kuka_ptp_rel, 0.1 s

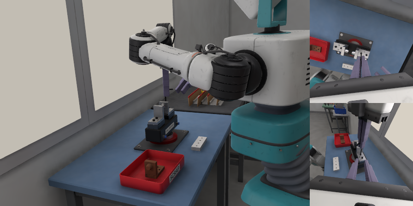R joints 67 44 -56 82 -63 74 -59, 531 -99 1050, 0 82 -58, 100 -1 0, 24. L joints 101 5 -88 64 -82 97 108, 523 -1 1057, 1 0 -100, 75 -66 1, 4. Torso joints 392. Base. Camera -344 812 1355, 73 -63 -27, -66 -75 -6

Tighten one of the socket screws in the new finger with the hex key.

R: PTP_REL {A1 0.01, A2 -0.03, A3 -0.01, A4 -0.06, A5 0.00, A6 0.01, A7 -0.02}
L: PTP_REL {A1 -0.29, A2 0.30, A3 0.46, A4 0.39, A5 -0.37, A6 0.15, A7 -12.42}
L: GRIP(0.4)
